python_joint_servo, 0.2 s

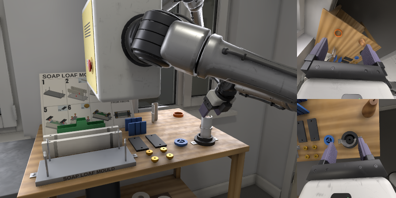R joints 66 43 -86 131 -108 54 -6, 353 -38 143, -2 61 -79, 100 3 0, 60. L joints 133 -17 146 99 46 53 -24, 532 319 277, 0 0 -100, 36 -93 0, 94. Torso joints 503. Base. Camera -162 -674 387, 36 90 -24, 93 -37 0
right.servo_j([1.148, 0.753, -1.507, 2.282, -1.884, 0.938, -0.110])
right.gripper.move(0.060)
left.servo_j([2.314, -0.298, 2.554, 1.733, 0.801, 0.927, -0.426])
left.gripper.move(0.094)
torso.move(0.503)
base.move(0.000, 0.000, 0.000)

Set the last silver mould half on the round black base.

right.servo_j([1.194, 0.639, -1.510, 2.248, -1.797, 0.969, -0.178])
right.gripper.move(0.064)
left.servo_j([2.315, -0.298, 2.553, 1.733, 0.799, 0.928, -0.426])
